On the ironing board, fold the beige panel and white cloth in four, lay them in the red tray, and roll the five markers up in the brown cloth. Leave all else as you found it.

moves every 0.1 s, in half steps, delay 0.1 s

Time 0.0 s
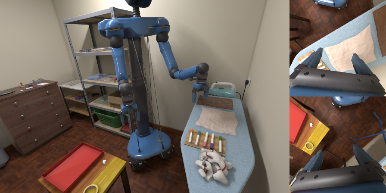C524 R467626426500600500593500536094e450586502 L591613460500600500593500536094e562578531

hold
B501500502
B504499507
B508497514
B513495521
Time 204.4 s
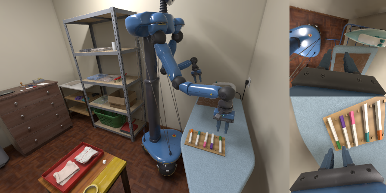C524 R599633395504600499419504558028e554577464 L636621580523596486582472450040e550588612

R479518467500488504500
R489508484
R497500497
hold
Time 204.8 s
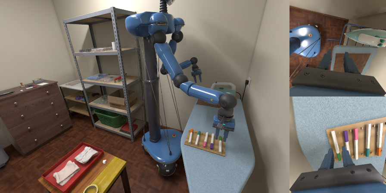C524 R594638388500600500413500550028e555572457 L636621580523596486582472450040e550588612

hold
R504508502
R509516504500498500500
R511524505499496502500
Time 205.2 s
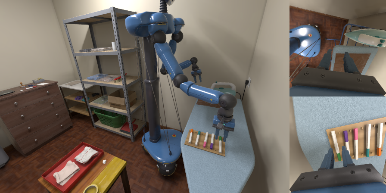C524 R594639388500600500414500550028e555572457 L636621580523596486582472450040e550588612

R509530504499496502500
R506532502
R502532501
R500526500
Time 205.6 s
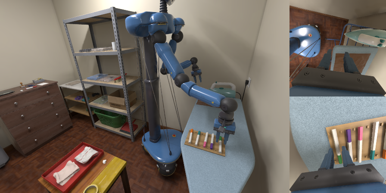C524 R596645389499600500412500548028e557571456 L636621580523596486582472450040e550588612

R500516500
R500508500
hold
hold
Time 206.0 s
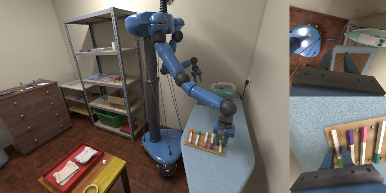C524 R596649389499600500412500548028e557569455 L636621580524596486582472450040e550588612

R500498500500500500482
hold
hold
hold
hold
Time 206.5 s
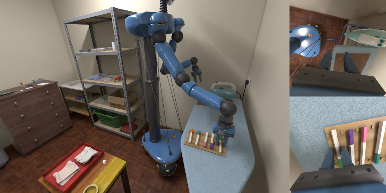C524 R596649389499600500412500548014e557569455 L636621580523596486582472450040e550588612

R500500500500500500495
hold
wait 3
R501478503
R503458508
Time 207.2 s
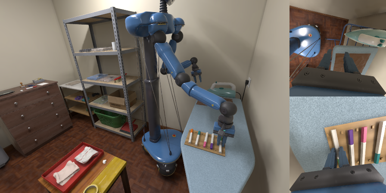C524 R596648389499600500412500548013e558569455 L636621580523596486582472450040e550588612

R510452522
R519454541
R530462561503502499500
R539472578503504499500
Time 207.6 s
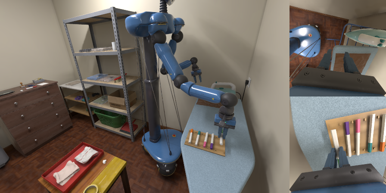C524 R600637397500600500413500549013e556576464 L636621580523596486582473450040e550588612

R540484580
R537494575
R536500572
R538500573
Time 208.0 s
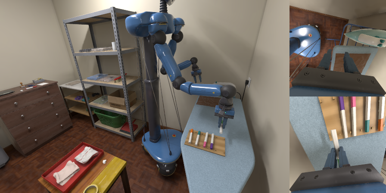C524 R608635412500600500413500550013e556581472 L636621580523596486582473450040e550588612

R538500573
R538500573
R537500575
R537498575
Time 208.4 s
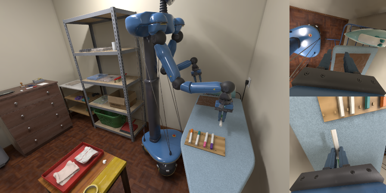C524 R616635428500600500413500550013e557584480 L636621580523596486582473450040e550588612

R537500575
R537500575
R537500575
R539500576
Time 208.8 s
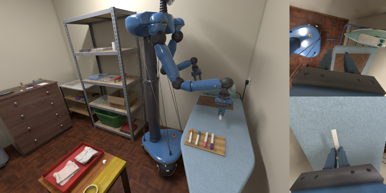C524 R626635447500600500413500550013e558586489 L636621580523596486582473450040e550588612

R539500576
R539498576
R538498573
R538498573
